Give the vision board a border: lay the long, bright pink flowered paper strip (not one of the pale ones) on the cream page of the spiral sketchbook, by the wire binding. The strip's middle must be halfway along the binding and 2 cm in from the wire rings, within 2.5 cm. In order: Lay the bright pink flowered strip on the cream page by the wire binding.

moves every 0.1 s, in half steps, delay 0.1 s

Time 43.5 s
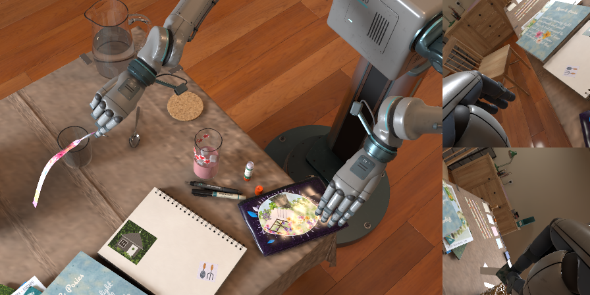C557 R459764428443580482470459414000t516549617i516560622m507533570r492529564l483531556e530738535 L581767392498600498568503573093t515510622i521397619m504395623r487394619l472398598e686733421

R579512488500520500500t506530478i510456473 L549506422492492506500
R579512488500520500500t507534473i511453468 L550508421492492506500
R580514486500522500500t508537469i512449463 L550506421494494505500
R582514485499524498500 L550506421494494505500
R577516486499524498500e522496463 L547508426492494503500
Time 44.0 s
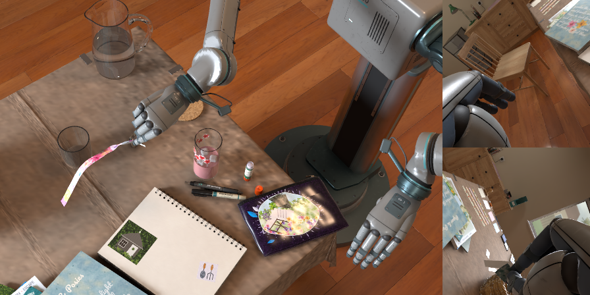C557 R480767425440579493454459421000t516550617i516561622m507533570r492529564l483531556e533733534 L595768370492599491563512577093t515510622i521397619m504395623r487394619l472398598e694746422

R575516486502522499500e526502458 L540506437492494503500
R571518484502522499500t508534470 L529504453495494504500
R569518485500522500500 L516502475
R569520485500522500500
R569522485502522499500t507531474i511449467
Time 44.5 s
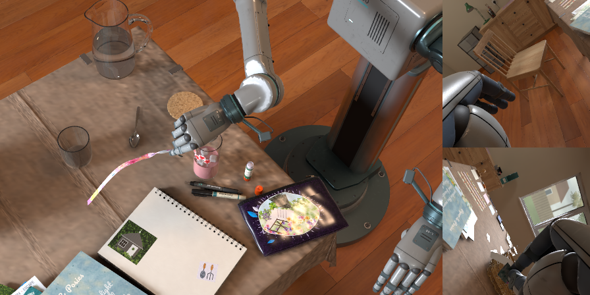C557 R499772421440580505439458433000t516552616i516562622m507533570r492529564l483531556e540732523 L604770355489599487559517579093t515510622i521397619m504395623r487394619l472398598e696752423

R568522483502524499500t506528479i510453472e547520444
R567520482500524500500t504522485i508459479m501499498r500499498l500500499e547532446
R568522483500522500500t503516491i506467486e550536447
R563520484501522502500t502513493i505469488
R560518487501522502500t502512494i505471489m500499499r499500500l501500501
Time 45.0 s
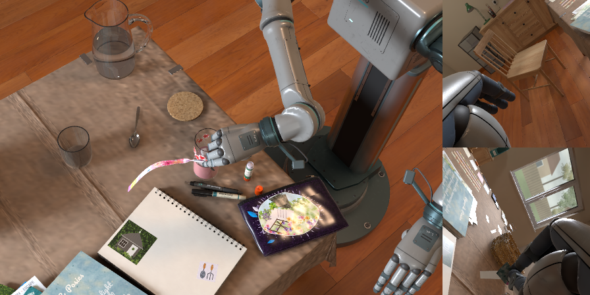C557 R518778418443580518426459447000t516552616i516562622m507533570r492528563l483531555e552738509 L604770355490599486559517579093t515510622i521397619m504395623r487394619l472398598e696752423

R550514490500518500500t502513493
R537512492500512500500l501500502
R516506495r500501500
hold
R500500500
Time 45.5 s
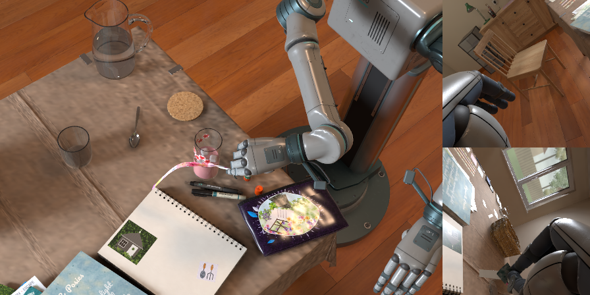C557 R529781415446580526419459457000t516550617i516561622m507533570r492528563l483531556e565744501 L604770355489599486559517579093t515510622i521397619m504395623r487394619l472398598e696752423

hold
hold
hold
hold
hold
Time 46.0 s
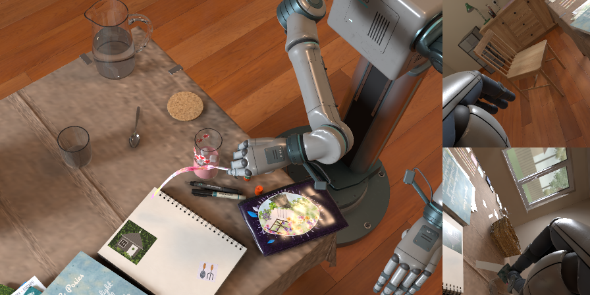C557 R529781415445580526420459457000t516550617i516561622m507533570r492529564l483531556e566744500 L604770355489599486559517579093t515510622i521397619m504395623r487394619l472398598e696752423

hold
hold
hold
hold
hold
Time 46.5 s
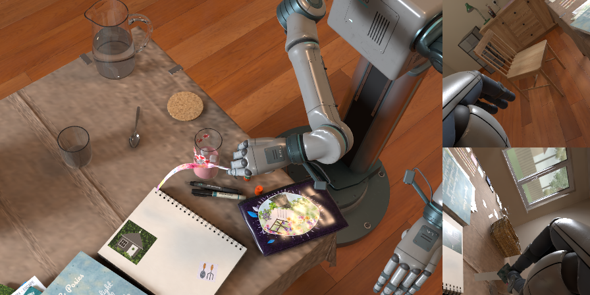C557 R529781415445580526420459457000t516550617i516561622m507533570r492529564l483531556e565744501 L603770355489599486559517579093t515510622i521397619m504395623r487394619l472398598e696752423

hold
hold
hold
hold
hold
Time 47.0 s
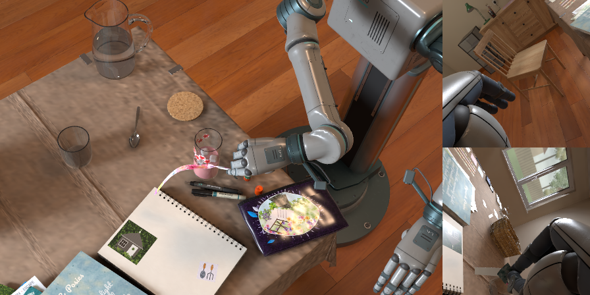C557 R529781415445580526420459457000t516550617i516561622m507533570r492529564l483531556e565744501 L603770355489599486559517579093t515510622i521397619m504395623r487394619l472398598e696752423

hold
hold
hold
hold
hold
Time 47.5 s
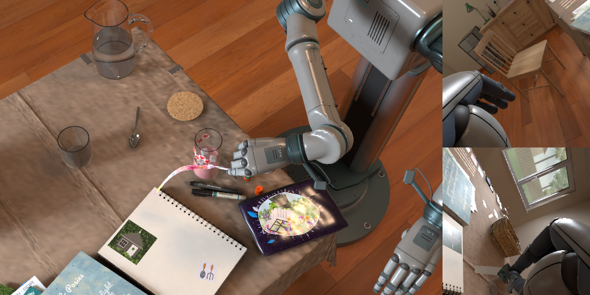C557 R529781415445580526420459457000t516550617i516561622m507533570r492529564l483531556e565744501 L603770355489599486559517579093t515510622i521397619m504395623r487394619l472398598e696752423

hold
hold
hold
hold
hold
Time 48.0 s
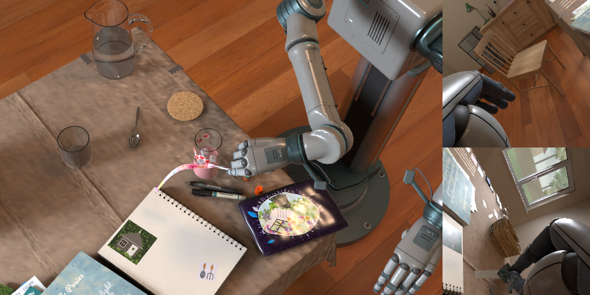C557 R529781415445580526420459457000t516550617i516561622m507533570r492529564l483531556e565744501 L603770355489599486559517579093t515510622i521397619m504395623r487394619l472398598e696752423

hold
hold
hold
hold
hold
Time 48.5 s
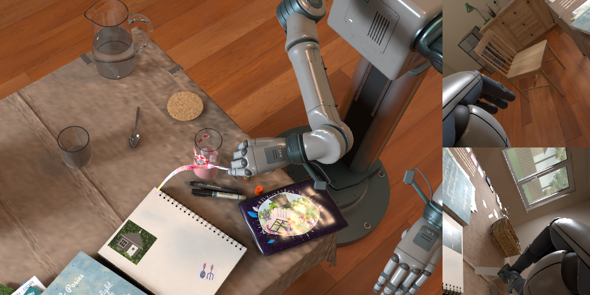C557 R529781415445580526420459457000t516550617i516561622m507533570r492529564l483531556e565744501 L603770355489599486559517579093t515510622i521397619m504395623r487394619l472398598e696752423

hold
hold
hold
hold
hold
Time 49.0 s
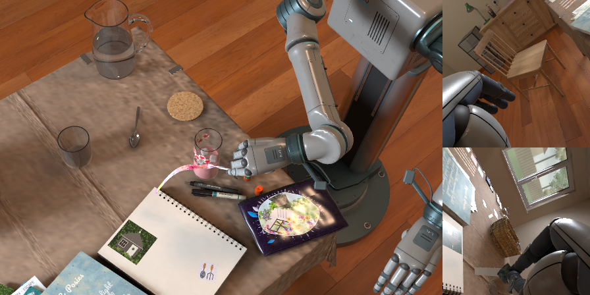C557 R529781415445580526420459457000t516550617i516561622m507533570r492529564l483531556e565744501 L603770355489599486559517579093t515510622i521397619m504395623r487394619l472398598e696752423

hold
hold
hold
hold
R491514504
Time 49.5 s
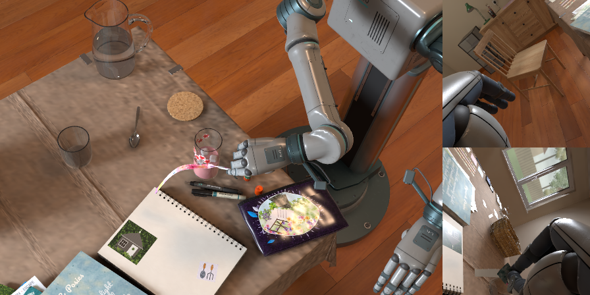C557 R529781415445580526420459457000t516550617i516561622m507533570r492529564l483531556e565744501 L603770355489599486559517579093t515510622i521397619m504395623r487394619l472398598e696752423

R483528508
R480534507
R485532504
R492530503
R497526502e494518499
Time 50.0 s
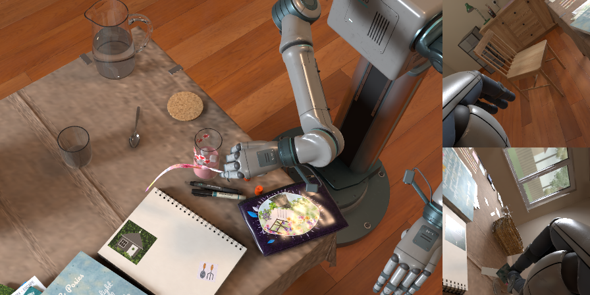C557 R526788416446580526419459457000t516550617i516561622m507533570r492529564l483531556e563745501 L603770355489599486559517579093t515510622i521397619m504395623r487394619l472398598e696752423

R498522501
R498522501
R500520497499498498500
R503518490497496500500
R507514482496490498500
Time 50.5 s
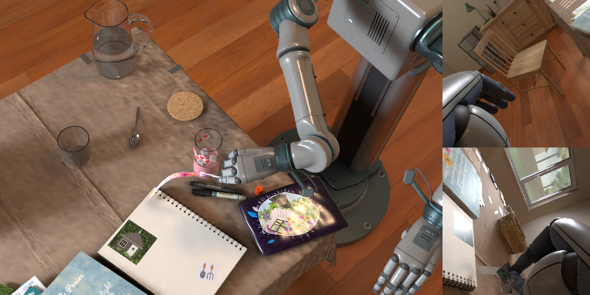C557 R525794417446580525420459457000t516550617i516561622m507533570r492529564l483531556e562749501 L603770355489599486559517579093t515510622i521397619m504395623r487394619l472398598e696752423

R507512477493486498500
R506510475492484496500
R507510472492484496500
R504506472492484496500
R504506472492482496500
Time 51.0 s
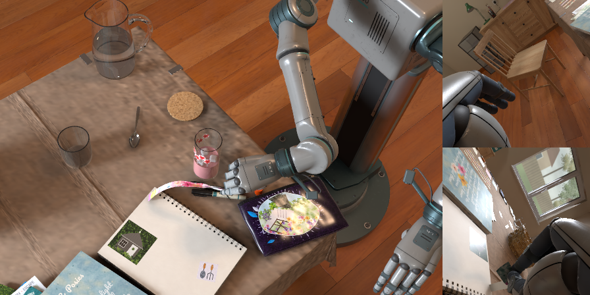C557 R527797410445583514424458450000t516550617i516560622m507533570r492529564l483531556e562749501 L603770356489599486559517579093t515510622i521397619m504395623r487394619l472398598e696752423

R499506473494482495500
R498506474492482493500
R497506472492480493500
R498506471494480495500
R498504474494484495500t503516491i506469487e489510506
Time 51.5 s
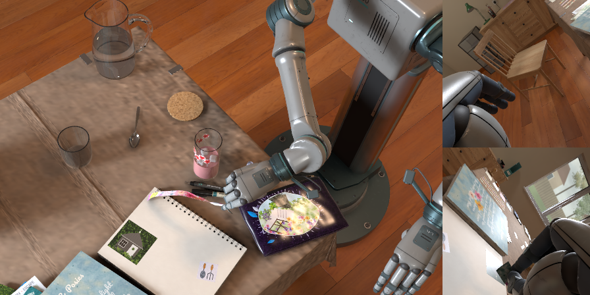C557 R527799402448586499431458440000t516550617i516560622m507533570r492529564l483531556e560749503 L603770355489599486559517579093t515510622i521397619m504395623r487394619l472398598e696752423

R497504480495486496500t503514493i505472489e489508506
R497504490496492498500
hold
hold
hold
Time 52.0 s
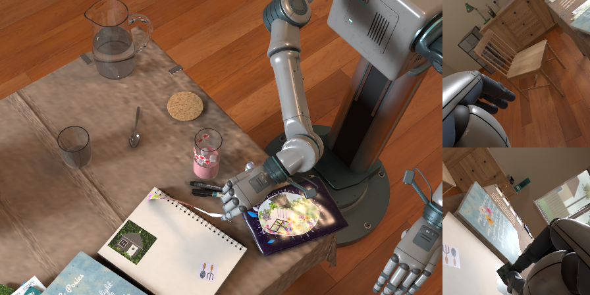C557 R527800397451587491436458436000t516550617i516560622m507533570r492529564l483531556e558750503 L603770355489599486559517579093t515510622i521397619m504395623r487394619l472398598e696752423

hold
R500500500
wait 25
R498506491498492497500
R497514482496484495500
R497520480494484495500
R500524480494484495500
R503528485495488494500
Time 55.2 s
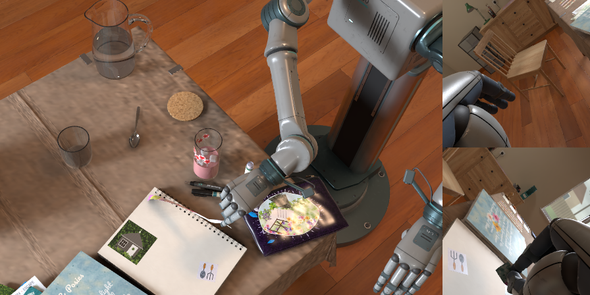C557 R526803394454588485441457432000t516550617i516560622m507533570r492529564l483531556e557751504 L603770355489599486559517579093t515510622i521397619m504395623r487394619l472398598e696752423

R507532490495492494500
R511534491495494494500
R510532493496494495500
R508532494496496495500
R506530495
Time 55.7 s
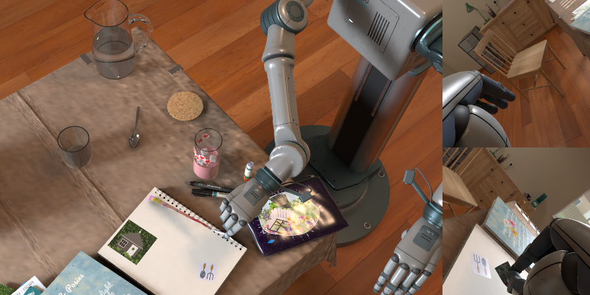C557 R528811391460589478444458429000t516550617i516560622m507533570r492529564l483531556e558755504 L603770355489599486559517579093t515510622i521397619m504395623r487394619l472398598e696752423

R505526496498498497500
R506526498
R503524498
R505524496
R505524496499500498500
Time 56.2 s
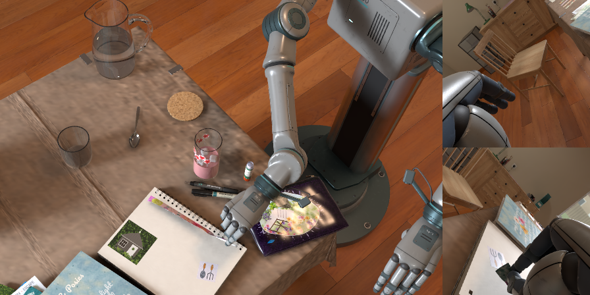C557 R530819390463590476444458429000t516550617i516560622m507533570r492529564l483531556e560759503 L603770356489599486559517579093t515510622i521397619m504395623r487394619l472398598e696752423

R505522496
R504514499
hold
hold
R500500500
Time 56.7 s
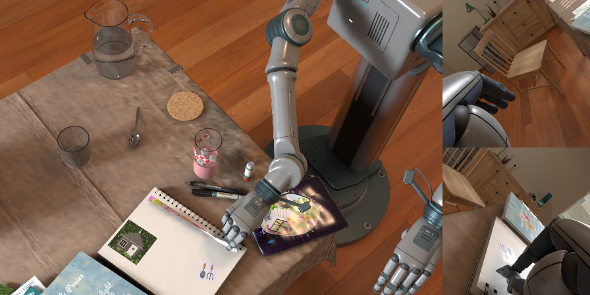C557 R531823389463590476444458429000t516550617i516560622m507533570r492529564l483531556e562762502 L603770356489599486559517579093t515510622i521397619m504395623r487394619l472398598e696752423

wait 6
R497504500499496498500
R496508501498492497500e481506512
R496508501496490495500e479502511
R497506502496492495500
hold
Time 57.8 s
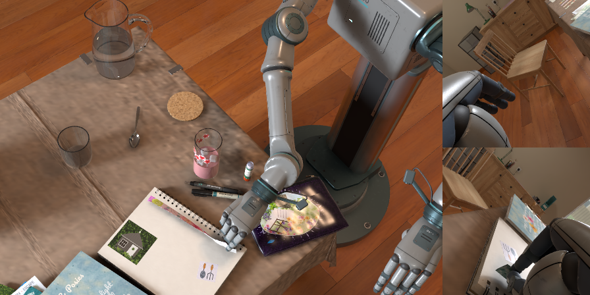C557 R530824389466590473446458427000t516550617i516560622m507533570r492529564l483531556e559763503 L603770355489599486559517579093t515510622i521397619m504395623r487394619l472398598e696752423

Rm501500500l500500501
Rt501506497i503480493m500500503r500500503l500500502
Rt500491503i501494499m500501507r500499506l500501509
R499498498t499480505i499504500m499501513r499501509l500501512
Rt499478506i498506501m499503513l500501510
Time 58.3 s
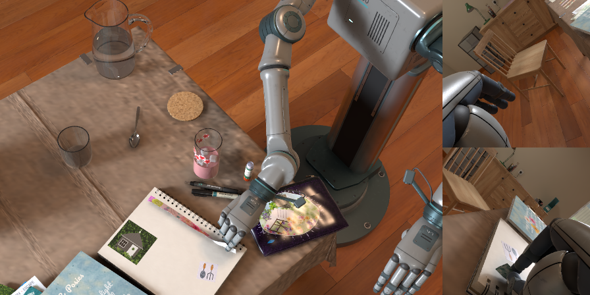C557 R530824389468590471447458426000t516547617i517560622m507533573r492528568l483531561e558762504 L603770355489599486559517579093t515510622i521397619m504395623r487394619l472398598e696752423

R500498500t499484503i498508501r499501505l500501506
Rt499488502m500503506r500501503l500501504
Rt500489502i500501500m500501503r500501503
Rt500490502
Rt500489503r500501501
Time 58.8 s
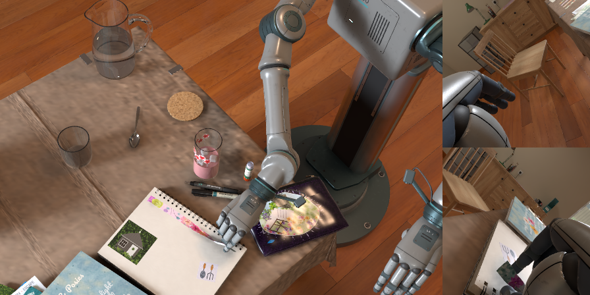C557 R530823389468590471447458426003t515533620i515566623m506536586r492531577l482532569e558762504 L603770356489599486559517579093t515510622i521397619m504395623r487394619l472398598e696752423

hold
Rt500489503
R506502498500498500500t499489503
R511496494t499488503
R517498489502496499500
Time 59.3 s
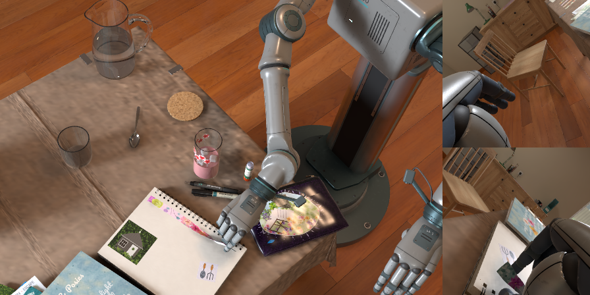C557 R530823389468590471448457426007t515529622i515566623m506536587r492531578l482532570e557762504 L603770356489599486559517579093t515510622i521397619m504395623r487394619l472398598e696752423

R520500487502494499500
R522502486500492500500t501493501
R522500486500492500500t502495501
R520492490500494500500
R515482493t503497501
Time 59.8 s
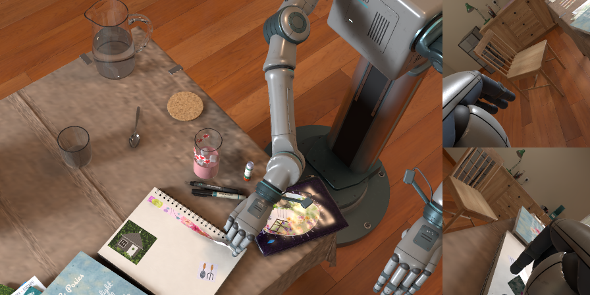C557 R535822386469590470452458423013t514524623i515566623m506536587r492531578l482532570e560761502 L603770356489599486559517579093t515510622i521397619m504395623r487394619l472398598e696752423

R510474497t501504499
R508472501t500507498
R504480502
hold
Rt500502500
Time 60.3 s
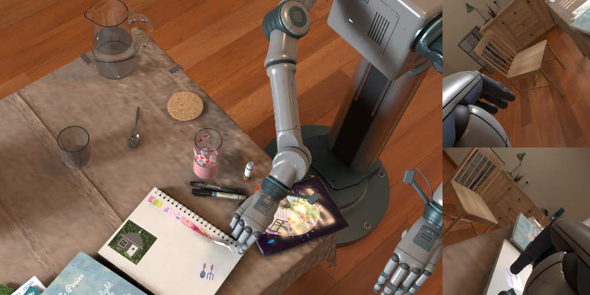C557 R537816385469590469453458423008t515528622i515566623m506536587r492531578l482532570e559757503 L603770356489599486559517579093t515510622i521397619m504395623r487394619l472398598e696752423

hold
Ri500499500
Rt514505501i500509501m500502503r500500501l500500501
Rt538523493i499538495m498523527r498506515l499501505
Rt549541478i504562481m497572535r494546539l492519526
Rt536555463i507561470m497598513r492585530l482558529
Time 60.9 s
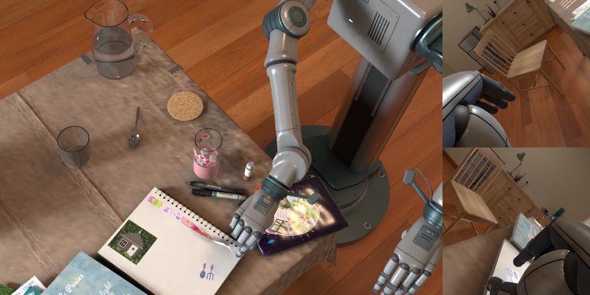C557 R537816385469590469453458423013t541540621i515589622m505547604r490534587l481533574e559757503 L603770355489599486559517579093t515510622i521397619m504395623r487394619l472398598e696752423

Rt504557456i509537476m499588485r493595502l479579509
Rt490539468i508516485m502549476r497564483l485565490
Rt490517486i505503497m502512492l493531485
Rt494503500i504497503m501493505r500509492l499509492
Rt496492511i503490510m500458522r501483511l501495504
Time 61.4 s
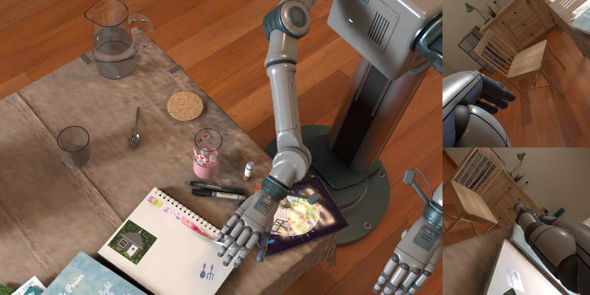C557 R537816385469590469453458423024t559602574i526638595m504645603r483634600l459614588e559757503 L603770355489599486559517579093t515510622i521397619m504395623r487394619l472398598e696752423

Rt489485517i503481516m501409506r504432517l507464515
Rt480480516i502479515m501398470r507399486l516428502
Rt479483510m500428456r507414458l519425476
Rt485492503i500490505r505455456l509450466
Rt494498500i500494503l508482475
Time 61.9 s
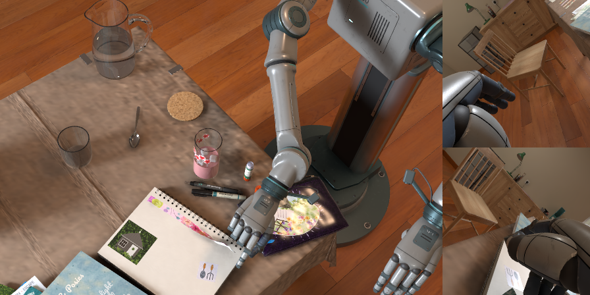C557 R537816385469590469453458423000t536582594i529615613m505532586r490531586l473537585e559757503 L603770355489599486559517579093t515510622i521397619m504395623r487394619l472398598e696752423

Rt499498500m500498491r501498491
R498500501t500497501r500499494l503499493
R497500510504506495500t500497501l502499495
R496500521507512490500t500498501l501500497
R494502532508520484500t500499500l501500499e482496509
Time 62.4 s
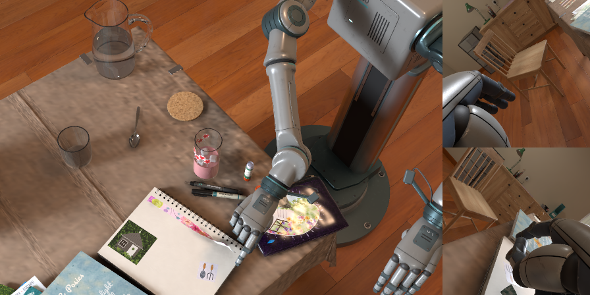C557 R537816387471591472449460424000t533578594i529610616m505529574r492526569l481529565e559757503 L603770355489599486559517579093t515510622i521397619m504395623r487394619l472398598e696752423

R492502539511526481500l501500499
R490502543513526480500
R490502543513526480500
R487506545511528481500
R478510547511528481500
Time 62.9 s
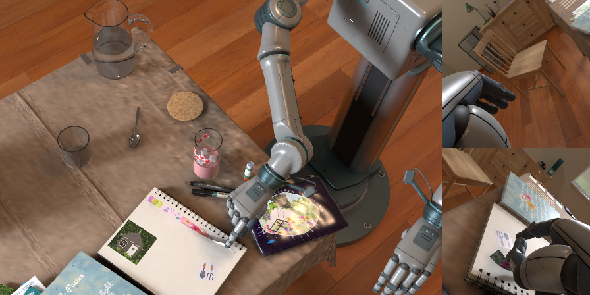C557 R535817398483598486427478435000t533578594i529610616m505529574r492526568l481529564e554755506 L603770355489599486559517579093t515510622i521397619m504395623r487394619l472398598e696752423

R470516543509522486500
R462520536507518492500e481508515
R463524531504514495500e481510515
R467520526502510496500e484510509
R481512515502506499500
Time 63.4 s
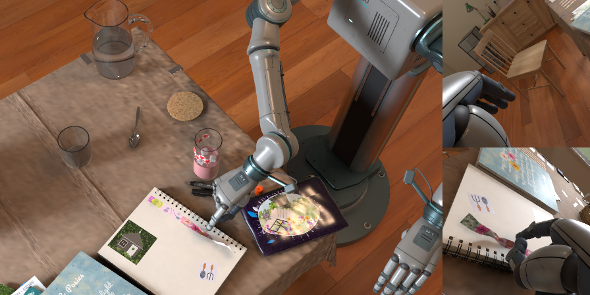C557 R527822409491599494415489448000t533578594i529610616m505529574r492526568l481529564e549755509 L603770355489599487559517579093t515510622i521397619m504395623r487394619l472398598e696752423

hold
hold
hold
R498510501
R497520502
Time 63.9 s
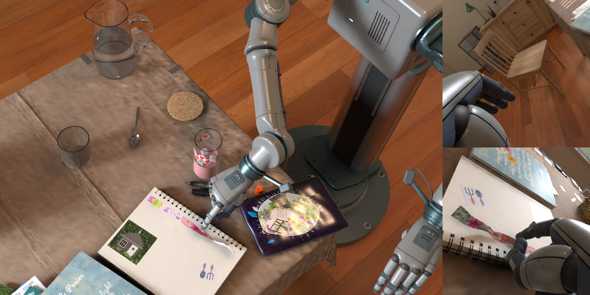C557 R525823410491599495414489450000t533578594i529610616m505529574r492526568l481529564e548756510 L604770355489599486559517579093t515510622i521397619m504395623r487394619l472398598e696751423

R497522500
R500518497500498500500
R508512494500496500500
R514504492500494500500
R517500489500492500500
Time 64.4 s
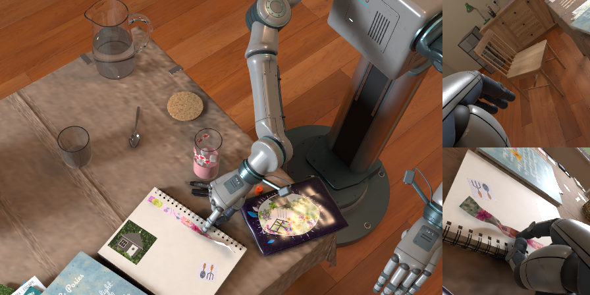C557 R526828409491599495415490448000t533578594i529610616m505529574r492526568l481529564e549758510 L603770355489599486559517579093t515510622i521397619m504395623r487394619l472398598e696751423

R517500489500492500500
R516500488500492500500
R517500487500494500500
R517500489500494500500
R517500489500494500500
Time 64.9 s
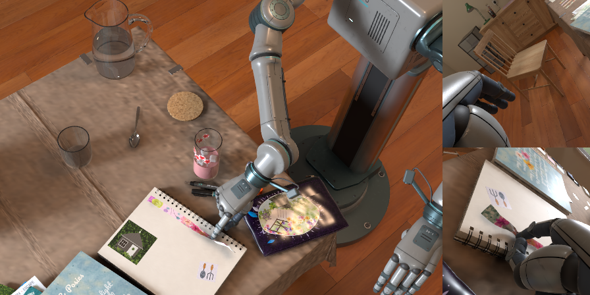C557 R531828406491599494419490443000t533578594i529610616m505529574r492526568l481529564e551758508 L603770355489599486559517579093t515510622i521397619m504395623r487394619l472398598e696751423

R517500489500492500500
R517500489500492500500e503508500
R510500493
hold
hold
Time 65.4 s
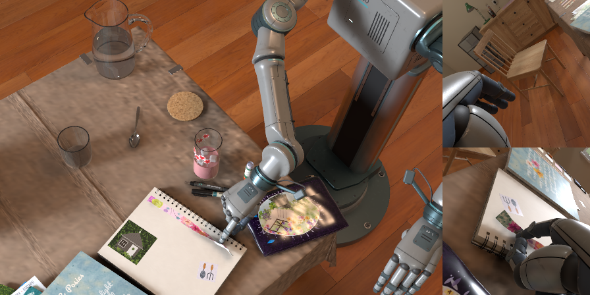C557 R534828404492599494422490438000t533578594i529610616m505529574r492526568l481529564e552759507 L603770355489599486559517579093t515510622i521397619m504395623r487394619l472398598e696752423

hold
R507488502500498500500
R514476505500496500500
R514470499500494500500
R514472492500494500500
R509480483500494500500
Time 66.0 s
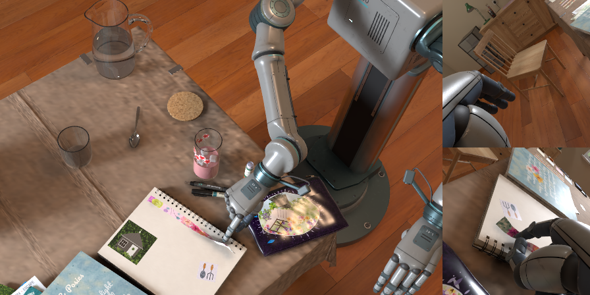C557 R536824404492599493424490436000t533578594i529610616m505529574r492526568l481529564e551756508 L603770356489599486559517579093t515510622i521397619m504395623r487394619l472398598e696752423

R505490481500494500500
R503496488
R499498496
hold
hold
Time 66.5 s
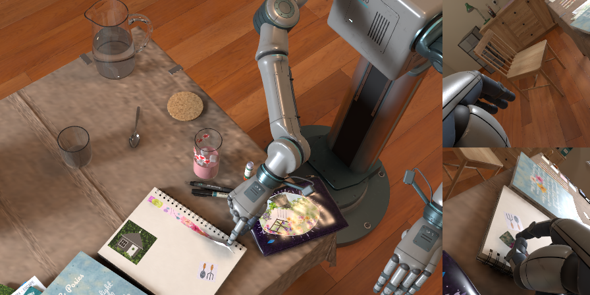C557 R538821401492599493426490433000t533578594i529610616m505529574r492526568l481529564e553756506 L603770355489599486559517579093t515510622i521397619m504395623r487394619l472398598e696752423

R499508498
R498514497
R500514497
R499510498
R500508500
